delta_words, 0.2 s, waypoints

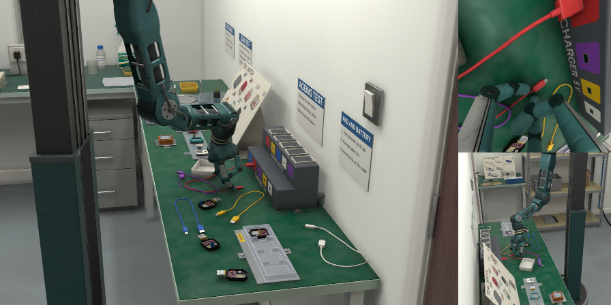R 21 758 1739, 33 94 -5, 67 -27 -69, 22, tips 0 -19 146, -18 -11 99, -15 9 153. Base. Camera 775, 0 35 94, 100 -1 0

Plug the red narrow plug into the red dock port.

R down 6 away 1 tipaway 0 close 7t500512500i500500501m506497496 B500500500
